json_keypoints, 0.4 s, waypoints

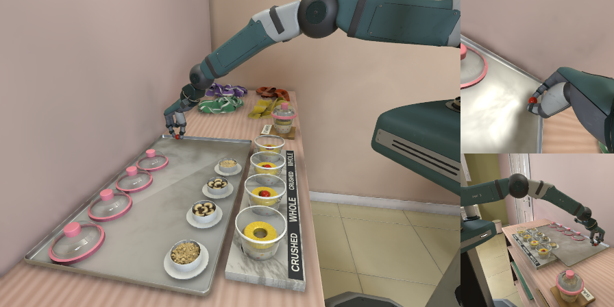R 607 544 37, 0 0 -100, 72 69 0, 6, tips 15 32 124, 15 62 125, 6 44 69. Base. Camera -215 596 375, 85 -25 -46, -30 -95 -2
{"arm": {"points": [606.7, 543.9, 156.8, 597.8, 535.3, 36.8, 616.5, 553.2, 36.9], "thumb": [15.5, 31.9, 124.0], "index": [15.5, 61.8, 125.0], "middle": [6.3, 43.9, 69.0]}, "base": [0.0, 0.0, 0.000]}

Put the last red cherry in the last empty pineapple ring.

{"arm": {"points": [606.2, 543.7, 176.5, 599.4, 536.7, 56.5, 613.9, 550.6, 56.5], "thumb": [16.0, 36.8, 122.7], "index": [16.1, 57.4, 123.8], "middle": [6.3, 43.9, 66.0]}}
